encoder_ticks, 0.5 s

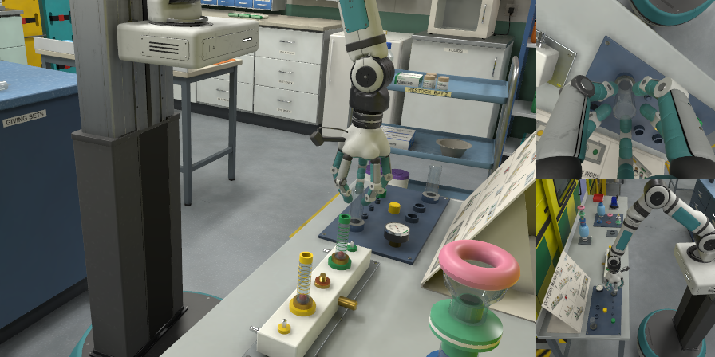R joints 7 48 112 0 20 -69, 521 -57 82, 0 0 -100, 46 89 0, 42, tips 0 -29 147, 27 -9 147, 17 24 147, -17 24 147, -27 -9 147. Torso joints 814. Base. Camera 720 -1065 515, -35 86 -38, 92 39 4
2128,2594,3323,2043,2276,1259,42,0,-29,147,27,-9,147,17,24,147,-17,24,147,-27,-9,147,814,0,0,2048

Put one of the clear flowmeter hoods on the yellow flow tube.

2128,2594,3323,2043,2277,1259,13,0,-19,147,16,-5,146,12,16,147,-11,15,147,-16,-5,146,814,0,0,2048
